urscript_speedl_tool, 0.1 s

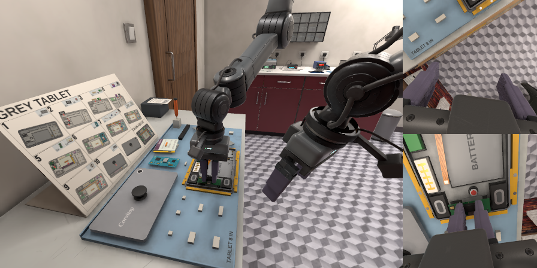R 19 352 412, 0 100 0, 98 0 -22, 17. L 167 257 285, -16 96 23, 82 0 58, 94. Base. Camera 395, -1 47 88, 100 1 0

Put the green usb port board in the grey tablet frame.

speedl(in_tool([-0.007, -0.003, 0.010, 0.00, 0.00, 0.00]), a=5) # right
rq_move(215) # right
speedl(in_tool([0.000, 0.000, 0.000, 0.00, 0.00, 0.00]), a=5) # left
rq_move(1) # left
set_base([0.000, 0.000, 0.00])
